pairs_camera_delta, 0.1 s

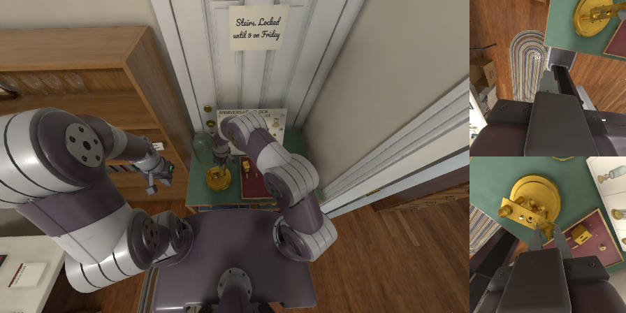R -63 44 862, 1 53 85, 47 -75 47, 26. L -265 99 624, 1 53 85, 100 -4 1, 0. Base. Camera 902, -1 -54 -84

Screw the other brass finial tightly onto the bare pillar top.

R: position x=+1 y=+0 z=+0 rotation rx=-0.1 ry=-5.2 rz=-8.5 | L: grip=+1 | base forward=+0 left=+0 turn_left=+0.0
